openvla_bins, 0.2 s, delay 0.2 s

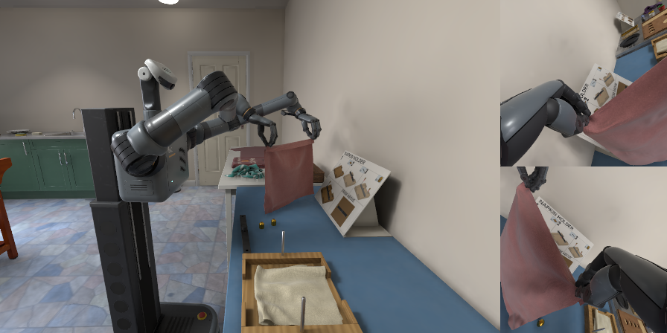R 85 -98 1036, 18 98 7, 95 -15 -27, 0, tips 16 35 123, 24 48 124, 6 50 125, -13 48 121. L 321 -154 1255, 19 98 6, -61 7 79, 0, tips 17 -46 120, 24 -58 125, 6 -56 125, -13 -51 121. Base. Camera 502, 0 -97 -25

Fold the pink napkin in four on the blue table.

110 136 148 138 125 139 0 128 128 128 128 128 128 128 128 128 128 128 128 111 135 148 133 127 133 0 128 128 128 128 128 128 128 128 128 128 128 128 128 128 128
